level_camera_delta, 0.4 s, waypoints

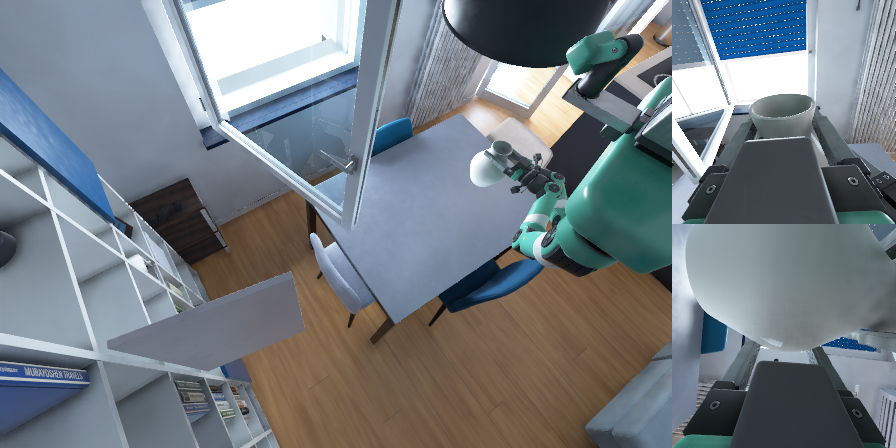R 670 1060 864, -83 5 56, -5 -100 3, 60. L 629 972 820, -59 3 80, 80 2 59, 70. Base. Camera 2310, 4 89 45, 100 -4 0

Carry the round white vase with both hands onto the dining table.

R498499499500500501499 L501498501501501499491 B461441407
